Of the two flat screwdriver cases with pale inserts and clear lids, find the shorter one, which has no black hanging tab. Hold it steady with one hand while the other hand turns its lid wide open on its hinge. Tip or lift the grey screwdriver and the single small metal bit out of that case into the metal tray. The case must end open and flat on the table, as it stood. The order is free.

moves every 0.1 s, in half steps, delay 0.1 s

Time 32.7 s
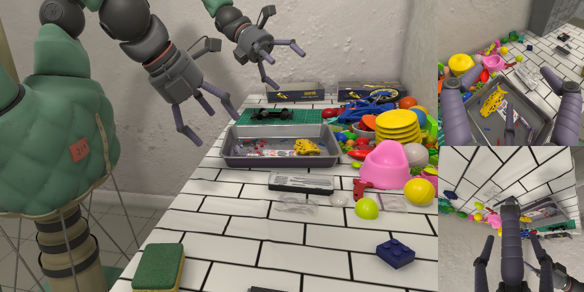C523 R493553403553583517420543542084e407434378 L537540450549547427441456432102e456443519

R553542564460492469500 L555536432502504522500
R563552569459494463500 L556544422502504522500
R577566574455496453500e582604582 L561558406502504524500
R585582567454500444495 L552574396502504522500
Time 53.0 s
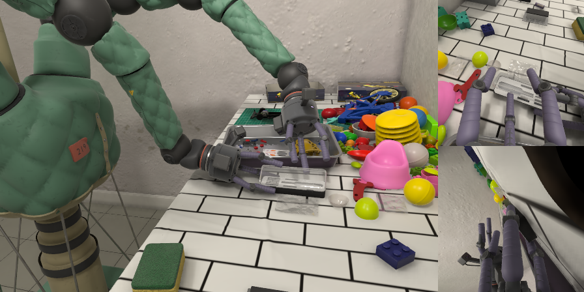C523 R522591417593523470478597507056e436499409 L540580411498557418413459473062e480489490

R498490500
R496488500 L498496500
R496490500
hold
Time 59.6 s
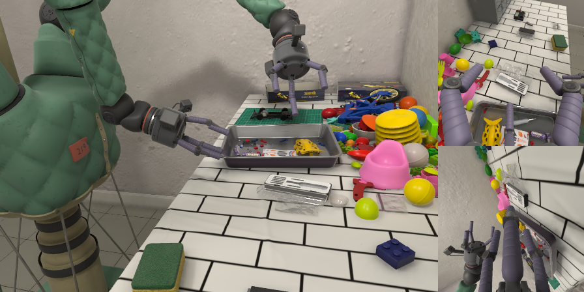C523 R490570420590541485457588483069e419464401 L537549426498557418413459474102e473463503

R467472485505500512533
hold
hold
hold
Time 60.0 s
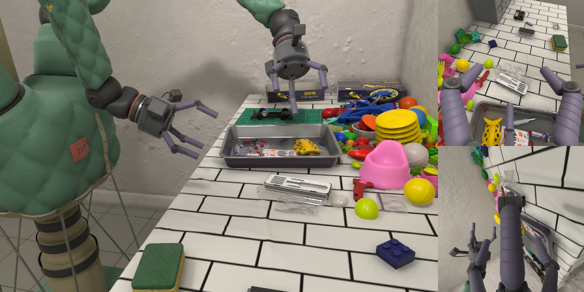C523 R486567418587547486452586485102e415457398 L537550426498557418413459474102e473463503

hold
R498498500500500500500
hold
R498498500
L496496500
L496494500
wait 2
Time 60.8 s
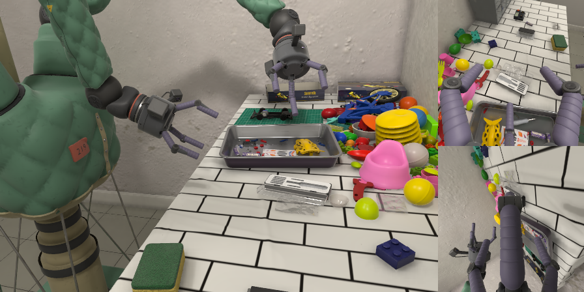C523 R486567418587547486452586485102e415457398 L537549426498557418413459474102e473462503

hold
hold
hold
hold
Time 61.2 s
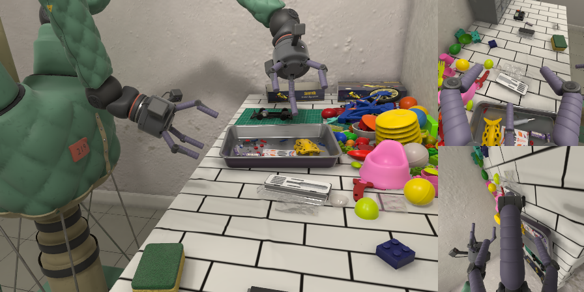C523 R486567418587547486452586485102e415457398 L537549426498557418413459474102e473462503

hold
hold
hold
hold
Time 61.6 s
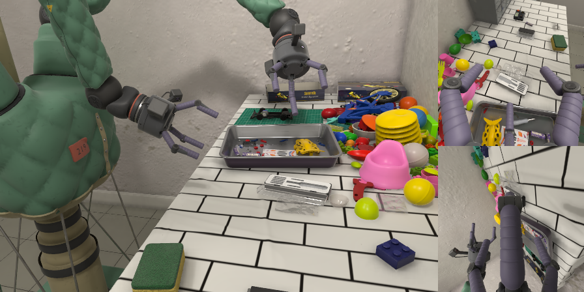C523 R486567418587547486452586485102e415457398 L537549426498557418413459474102e473462503

done
